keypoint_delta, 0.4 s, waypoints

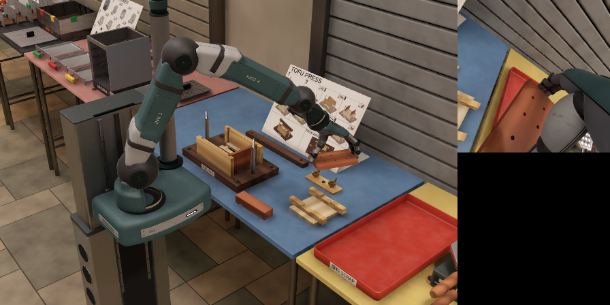R 306 874 1447, 4 100 -8, 95 -1 31, 96, tips 16 -26 116, 21 115 118, 4 114 123. Base. Camera 1965, 0 51 86, 100 1 0

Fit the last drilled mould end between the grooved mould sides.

R499499501500501499500501500t497502501i500492503m500485503 B468500499
